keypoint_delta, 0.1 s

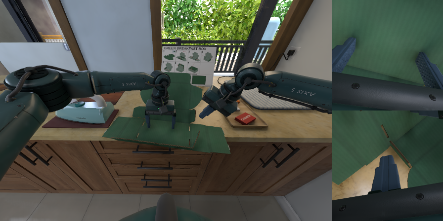R 153 288 366, -38 88 28, -81 -46 37, 0. L -24 352 370, 0 100 -6, -100 0 6, 99. Base. Head 0 36. Camera 1267, 0 59 81, 100 0 0

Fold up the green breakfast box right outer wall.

R539496457481495489482493488 L501513499494498497503501496
